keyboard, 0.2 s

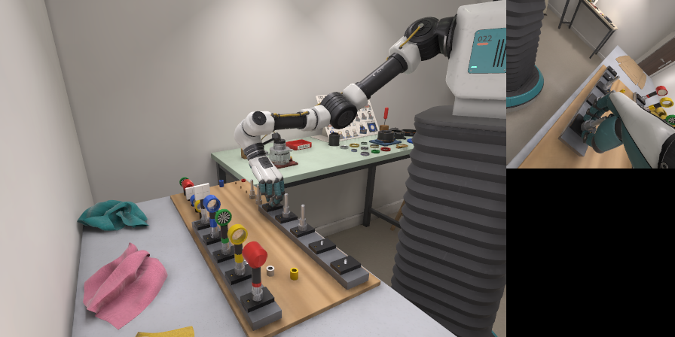R 45 396 817, 0 100 0, 55 0 -83, 16, tips 14 31 124, 24 61 126, 6 61 125, -10 41 65, -22 39 59. Base. Camera 459, -1 34 94, 100 4 0

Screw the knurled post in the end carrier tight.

> f1 e15 x15 thumb 1 5 -2 index -1 -4 -1 middle 0 -3 -1 ring 0 0 -2 little 0 0 -1
